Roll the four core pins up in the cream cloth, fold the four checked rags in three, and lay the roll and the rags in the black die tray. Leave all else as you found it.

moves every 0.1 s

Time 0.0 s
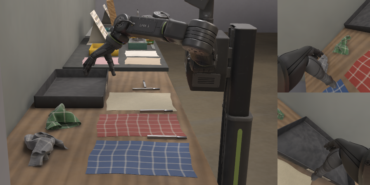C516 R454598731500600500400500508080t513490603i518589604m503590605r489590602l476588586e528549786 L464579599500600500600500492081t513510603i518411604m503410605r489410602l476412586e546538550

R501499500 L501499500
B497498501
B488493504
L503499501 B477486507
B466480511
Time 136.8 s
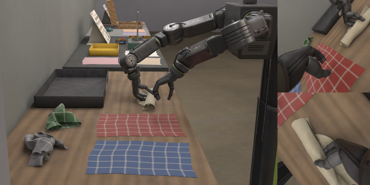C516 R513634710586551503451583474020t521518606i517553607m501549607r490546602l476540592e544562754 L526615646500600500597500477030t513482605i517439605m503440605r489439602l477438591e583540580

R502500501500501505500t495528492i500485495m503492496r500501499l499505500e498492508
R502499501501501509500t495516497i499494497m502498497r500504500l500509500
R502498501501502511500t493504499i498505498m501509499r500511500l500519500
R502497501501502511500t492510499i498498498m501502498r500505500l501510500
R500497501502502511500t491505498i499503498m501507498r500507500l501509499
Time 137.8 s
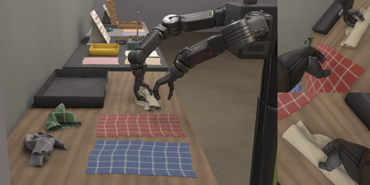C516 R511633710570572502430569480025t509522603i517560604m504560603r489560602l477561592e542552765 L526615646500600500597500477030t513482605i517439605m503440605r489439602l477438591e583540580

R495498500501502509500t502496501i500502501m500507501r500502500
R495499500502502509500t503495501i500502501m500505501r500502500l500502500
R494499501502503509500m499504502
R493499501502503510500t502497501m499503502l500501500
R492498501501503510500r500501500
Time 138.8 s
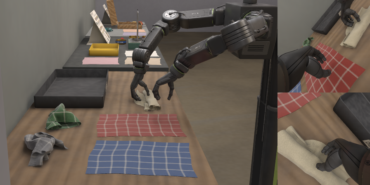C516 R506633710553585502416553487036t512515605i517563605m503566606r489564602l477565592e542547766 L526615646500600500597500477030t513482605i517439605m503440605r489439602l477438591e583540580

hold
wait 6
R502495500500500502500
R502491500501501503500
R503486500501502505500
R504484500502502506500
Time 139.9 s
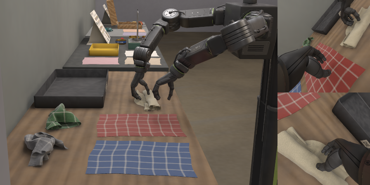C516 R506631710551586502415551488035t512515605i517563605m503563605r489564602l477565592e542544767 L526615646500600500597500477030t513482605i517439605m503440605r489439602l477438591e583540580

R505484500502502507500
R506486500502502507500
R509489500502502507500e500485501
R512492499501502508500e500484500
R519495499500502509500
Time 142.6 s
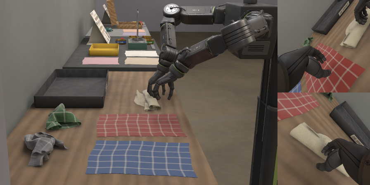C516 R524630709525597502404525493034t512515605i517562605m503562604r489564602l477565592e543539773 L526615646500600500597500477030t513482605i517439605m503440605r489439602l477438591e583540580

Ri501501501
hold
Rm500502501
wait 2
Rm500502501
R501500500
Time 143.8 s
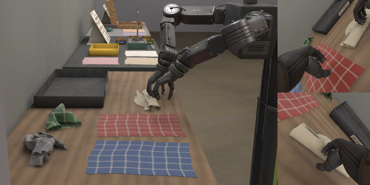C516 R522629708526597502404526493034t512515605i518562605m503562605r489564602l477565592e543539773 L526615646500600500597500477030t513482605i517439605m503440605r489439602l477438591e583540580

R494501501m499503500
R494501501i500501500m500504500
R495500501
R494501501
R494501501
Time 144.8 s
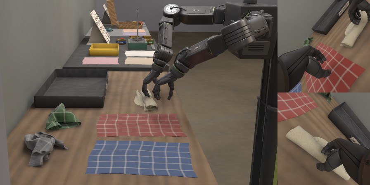C516 R517629708526597502404526493034t512515605i518561605m503563605r489564602l477565592e543540772 L526615646500600500597500477030t513482605i517439605m503440605r489439602l477438591e583540580

R494501501
R495502501i500505500m500502501
Ri500505500
Ri500505500
R500501502i500505500
hold
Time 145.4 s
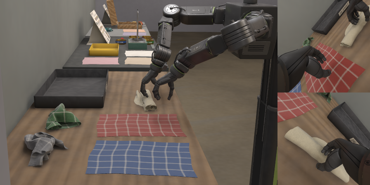C516 R515629708525597502404526493035t512515605i518563605m503563605r489564602l477565592e542540771 L526615646500600500597500477030t513482605i517439605m503440605r489439602l477438591e583540580

hold
Ri500504501
hold
R501501501i500503501m500503501
R501500501
R499500501i500502500
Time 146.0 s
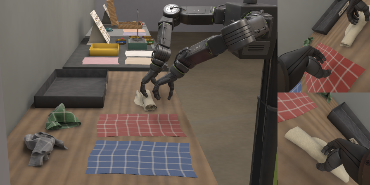C516 R515629708525597502404526493036t512515605i518565606m503564606r489564602l477565592e542540772 L526615646500600500597500477030t513482605i517439605m503440605r489439602l477438591e583540580

R497501501
R494501501i500501500
R494501501i500499500m500502500
R493500501i500498500
R494500501i500498500m500499500
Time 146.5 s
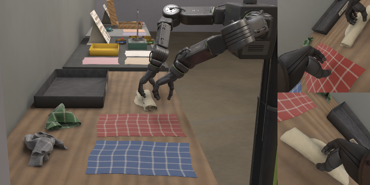C516 R513629708526597502404526493037t512515605i518565606m503565606r489564602l477565592e542540771 L526615646500600500597500477030t513482605i517439605m503440605r489439602l477438591e583540580

R494500500m500498500
R494501500i500499500
R495501500
hold
hold
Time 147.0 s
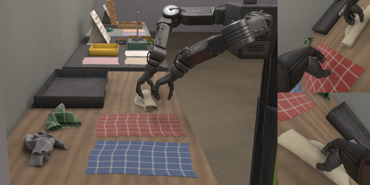C516 R510630708526597502404526493035t512515605i518564606m503563606r489564602l477565592e542541770 L526615646500600500597500477030t513482605i517439605m503440605r489439602l477438591e583540580

R501499501
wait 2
R503494501
R505489501
R509488502
R514492502
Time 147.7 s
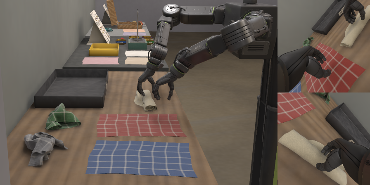C516 R512627708526597502404526493035t512515605i518564606m503563606r489564602l477565592e542539771 L526615646500600500597500477030t513482605i517439605m503440605r489439602l477438591e583540580

R519496502
R521498501
R516499501
hold
hold
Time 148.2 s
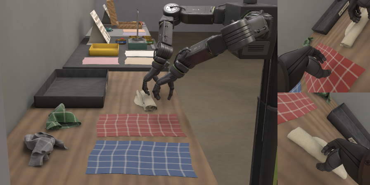C516 R518626708526597502404526493035t512515605i518564606m503563606r489564602l477565592e543539773 L526615646500600500597500477030t513482605i517439605m503440605r489439602l477438591e583540580

hold
hold
R506505501
R511509501e499503497
R511508501e500504499
R507504501e500502500
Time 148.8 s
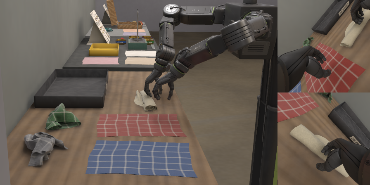C516 R520629708526597502404526493035t512515605i518564606m503563606r489564602l477565592e543540773 L526615646500600500597500477030t513482605i517439605m503440605r489439602l477438591e583540580

Re500502500
hold
hold
hold
R501500501
R501502501
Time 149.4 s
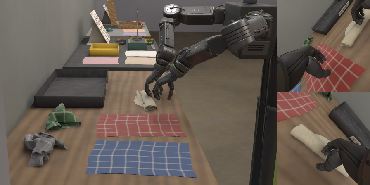C516 R520629709526597502404526493035t512515605i518564606m503563606r489564602l477565592e543540773 L526615646500600500597500477030t513482605i517439605m503440605r489439602l477438591e583540580

R501503501
R501504501
R501504500
R501504500
R501499501m500501500
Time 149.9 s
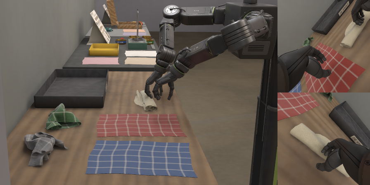C516 R520630708525597502404526493034t512515605i518563606m503561605r489564602l477565592e543541773 L526615646500600500597500477030t513482605i517439605m503440605r489439602l477438591e583540580

Rm500502500
Rm500503500
hold
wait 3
R501500500m500502501
R501501500
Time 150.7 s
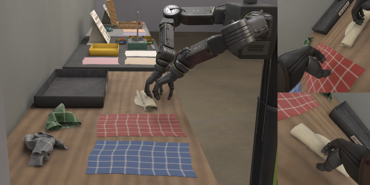C516 R520630709526597502404526493035t512515605i518563606m503563605r489564602l477565592e543541773 L526615646500600500597500477030t513482605i517439605m503440605r489439602l477438591e583540580

R499502500
R497502501
R496501501500500499500
R495501501
R495501501
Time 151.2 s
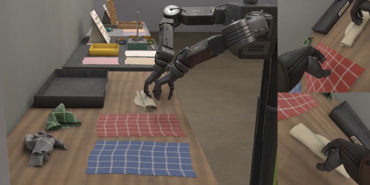C516 R519630708526597502404526493034t512515605i518562606m503561605r489564602l477565592e543541773 L526615646500600500597500477030t513482605i517439605m503440605r489439602l477438591e583540580

R495501501m500505501
R495501500
R495501500i500502499m500506501
R494501500m500507501
R494501501
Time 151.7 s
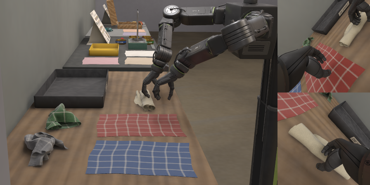C516 R516630708526597502404526493034t512515605i518562605m503561604r489564602l477565592e543541772 L526615646500600500597500477030t513482605i517439605m503440605r489439602l477438591e583540580

R495501501m500508502
R495501501i500502501
R495501501
R495501501m499507502
R495501501
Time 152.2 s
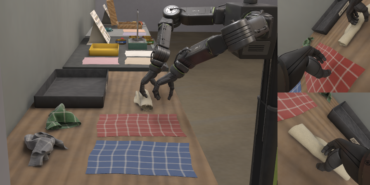C516 R514630708526597502404526493035t512515605i518564605m503563605r489564602l477565592e543541772 L526615646500600500597500477030t513482605i517439605m503440605r489439602l477438591e583540580

R495501500
R495502501
R495501501
R494501501
R494501501m500508501
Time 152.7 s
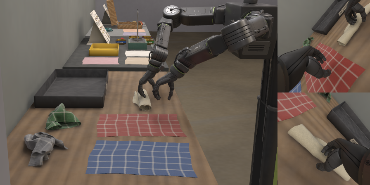C516 R512630708526596502404526493035t512515605i518564605m503562605r489564602l477565592e542541771 L526615646500600500597500477030t513482605i517439605m503440605r489439602l477438591e583540580

R494501501
R495502501
R497502501
hold
R500502501i500501500m500508502
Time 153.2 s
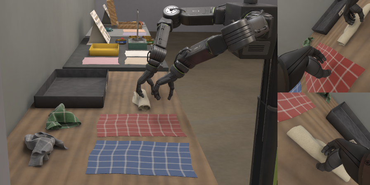C516 R510630708526597502404526493035t512515605i518563605m503563605r489564602l477565592e542542771 L526615646500600500597500477030t513482605i517439605m503440605r489439602l477438591e583540580

hold
hold
hold
hold
R501501501
R501500501m501508502
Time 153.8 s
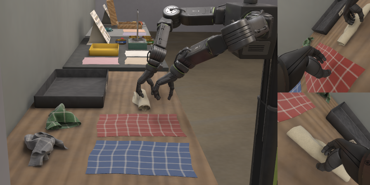C516 R510630708526597502404526493035t512515605i518564605m503563605r489564602l477565592e542542771 L526615646500600500597500477030t513482605i517439605m503440605r489439602l477438591e583540580

R500500501
R499500501
R497501501i500499500m500507501
R497501501
R497501501
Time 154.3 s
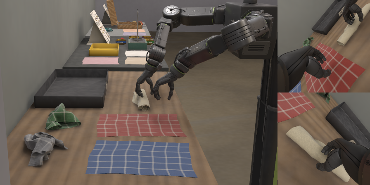C516 R509629708526597502404526493036t512515605i518564605m504564606r489564602l477565592e542541771 L526615646500600500597500477030t513482605i517439605m503440605r489439602l477438591e583540580

R496501501
R496501501
R496501501m499506501
R497501500
R497501500
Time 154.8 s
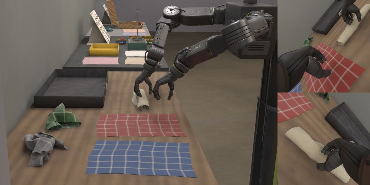C516 R507629708526597502404526493035t512515605i518562605m503564605r489564602l477565592e542542770 L526615646500600500597500477030t513482605i517439605m503440605r489439602l477438591e583540580

R497501501m499506501
R496501501i501501500
R496501501m500505501
R497501501i500502500
R498501501
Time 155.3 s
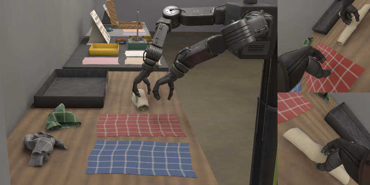C516 R506629708526596502404526493035t512515605i518562605m503564605r489564602l477565592e542542770 L526615646500600500597500477030t513482605i517439605m503440605r489439602l477438591e583540580

hold
Ri500502501
hold
R500501501
Rm500504501
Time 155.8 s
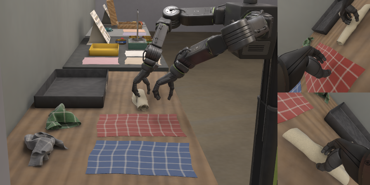C516 R505629708526596502404526493035t512515605i518562606m503564605r489564602l477565592e542542770 L526615646500600500597500477030t513482605i517439605m503440605r489439602l477438591e583540580

Ri500503500
R501500501
R501499501i500504500
R500500501
R498501501m500503501
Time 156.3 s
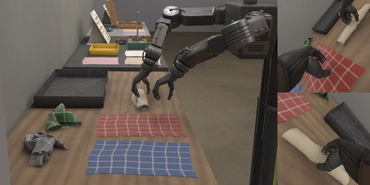C516 R505629708526596502404526493036t512515605i518564605m503565606r489564602l477565592e542542770 L526615646500600500597500477030t513482605i517439605m503440605r489439602l477438591e583540580

R497501500
R497500500m500502500
R497500500
R497501501i500499500
R497500501m500499500
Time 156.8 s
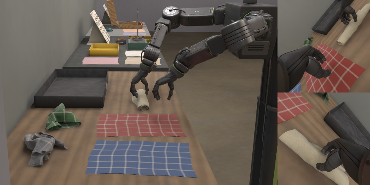C516 R503629708527596502404527493038t512515605i518565606m503566606r489564602l477565592e542542769 L526615646500600500597500477030t513482605i517439605m503440605r489439602l477438591e583540580

R497500501i500498500m500497500
R497500501
R497501501
hold
hold
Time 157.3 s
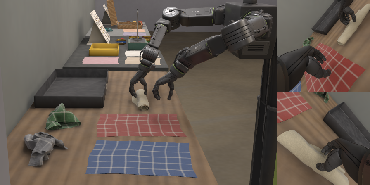C516 R501630708527596502404527493035t512515605i518564606m503563606r489564602l477565592e542543768 L526615646500600500597500477030t513482605i517439605m503440605r489439602l477438591e583540580

hold
hold
R502494500499500501500
R504490500
R506489501
R510493502
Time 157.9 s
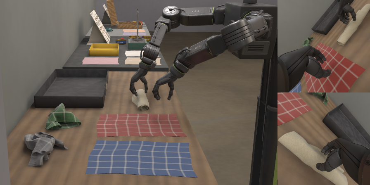C516 R503627708526597501404526493035t512515605i518564606m503563606r489564602l477565592e542542770 L526615646500600500597500477030t513482605i517439605m503440605r489439602l477438591e583540580

R515496502
R519498501
R520499501
R520500501
R514500502
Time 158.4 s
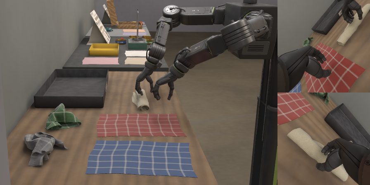C516 R510627708526597501404526493035t512515605i518564606m503563606r489564602l477565592e543541772 L526615646500600500597500477030t513482605i517439605m503440605r489439602l477438591e583540580

hold
hold
hold
R507504504
R511507507501500500500e501502503
R511507507e501502503
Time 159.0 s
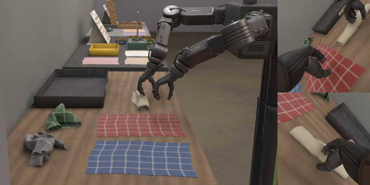C516 R512628709526597502404526493035t512515605i518564606m503563606r489564602l477565592e543541774 L526615646500600500597500477030t513482605i517439605m503440605r489439602l477438591e583540580

Re500499500
hold
hold
hold
hold
R501501501
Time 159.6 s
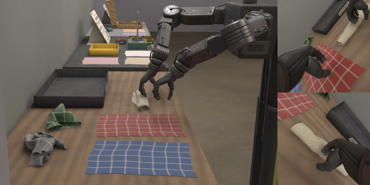C516 R514629710526597502404526493035t512515605i518564606m503563606r489564602l477565592e543541774 L526615646500600500597500477030t513482605i517439605m503440605r489439602l477438591e583540580

R501503501
R501504501
R501504501
R501504501
R501505501
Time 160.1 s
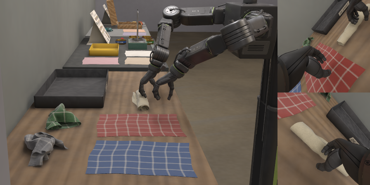C516 R513630710526597502404526493035t512515605i518564606m503563606r489564602l477565592e543542773 L526615646500600500597500477030t513482605i517439605m503440605r489439602l477438591e583540580

R501505501
R501505501
R501499501m500501500
hold
Rm500502500
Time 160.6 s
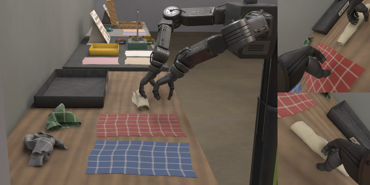C516 R513631710526597502404526493035t512515605i518564606m503562605r489564602l477565592e543543773 L526615646500600500597500477030t513482605i517439605m503440605r489439602l477438591e583540580

hold
hold
hold
hold
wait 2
R499501500
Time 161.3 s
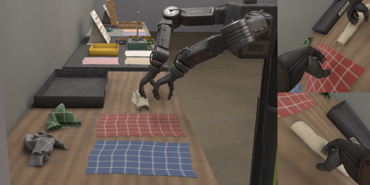C516 R513631710526597502404526493035t512515605i518564606m503563605r489564602l477565592e543543773 L526615646500600500597500477030t513482605i517439605m503440605r489439602l477438591e583540580

R498501500
R496501500
R496501501m500502500
R495501501
R495501501m499504501
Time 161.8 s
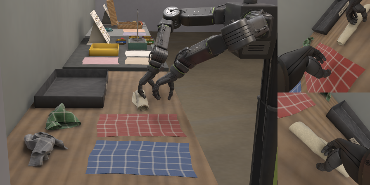C516 R512631710526597502404526493034t512515605i518562605m504561604r489564602l477565592e543543773 L526615646500600500597500477030t513482605i517439605m503440605r489439602l477438591e583540580

R495500501
R495500501m500506502
R495500501
R494501500m500507501
R495501500
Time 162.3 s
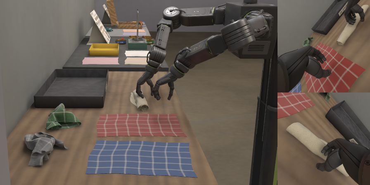C516 R510631710526597502404526494034t512515605i518562605m503562605r489564602l477565592e543543772 L526615646500600500597500477030t513482605i517439605m503440605r489439602l477438591e583540580

R495501500i500502500
R495500500m500506501
R495500500
R495501500m500506501
R495501501m500506501
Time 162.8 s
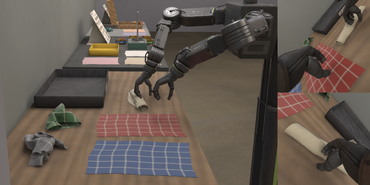C516 R507631710526597502404526493035t512515605i518563605m503563605r489564602l477565592e543543772 L526615646500600500597500477030t513482605i517439605m503440605r489439602l477438591e583540580

R495500501
R495500501
R495501501m500506501
R495501501
R495501501
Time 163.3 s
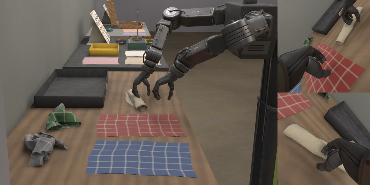C516 R505631710526597502404526493035t512515605i518563605m504563605r489564602l477565592e542544771 L526615646500600500597500477030t513482605i517439605m503440605r489439602l477438591e583540580

R495500501
R495501500
R495501500
R495501501
R496501501
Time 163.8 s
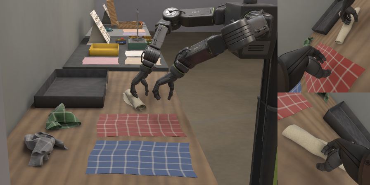C516 R503631710526597502404526493035t512515605i518563605m504564605r489564602l477565592e542544770 L526615646500600500597500477030t513482605i517439605m503440605r489439602l477438591e583540580

R496501501
R496500500m499505501
R495500500
R495501500
Rm499505500
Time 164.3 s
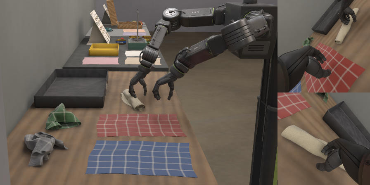C516 R501631709526597502404526493036t512515605i518564605m503564606r489564602l477565592e542544769 L526615646500600500597500477030t513482605i517439605m503440605r489439602l477438591e583540580

hold
Rm500505500
hold
hold
R500494501499498502500t500496500i500504500m500509501r500504500l500504500
R500488501499497503500t500497500r500503500l500503500
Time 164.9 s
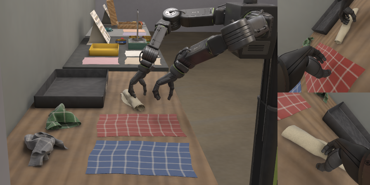C516 R501630709525597502403525493039t512514605i518565605m503567605r489565602l477567592e542544769 L526615646500600500597500477030t513482605i517439605m503440605r489439602l477438591e583540580

R499485501499496505500t500493500i500509499m500513500r500507500l500505500
R500487501499496506500t500498500i500503500m500505500r500502500l500502500
R498492501498496508500t500494500i500505500m500503500r500506500l500505500
R496496501498496508500t500496500i500502501m500498500r500503500l500504500
R494499501498495509500t500493500i500505500m500501500r500506500l500505500
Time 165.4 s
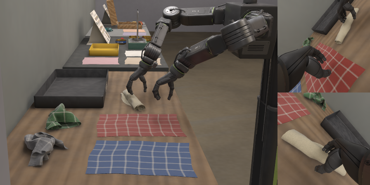C516 R499626709515599501402515486054t512507605i518573606m503574606r489572602l477574592e543542773 L526615646500600500597500477030t513482605i517439605m503440605r489439602l477438591e583540580

R491499501499495509500t500496500i500502500m501500500r500503500l500501500
R490499501498495509500t500495500i500505500m500504500r500506500l500505498
R490499501498496509500i500503500m500503500r500504500l500504499
R491501501498496509500t500496500i500504500m500504500r500504500l499506498e501505502
R492504500498496509500t500496500i500503500m500503500r500503500l499505498e500506499
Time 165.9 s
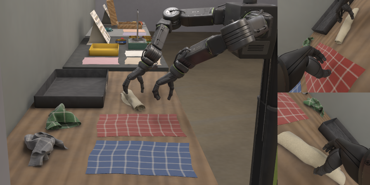C516 R494626709503600500402503480064t512501605i518577605m503578606r489578602l477578590e543544775 L526615646500600500597500477030t513482605i517439605m503440605r489439602l477438591e583540580

R493509500499497508500
R495513500499498506500
R497511501499499504500
hold
hold
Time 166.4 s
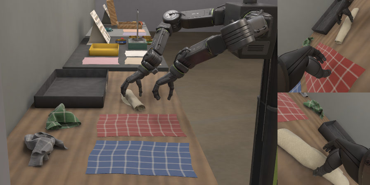C516 R492631709495600498403495477069t512498605i518580606m503580606r489580602l477580590e544548774 L526615646500600500597500477030t513482605i517439605m503440605r489439602l477438591e583540580

hold
hold
R501501500
R501503500
R501505500
R501506501
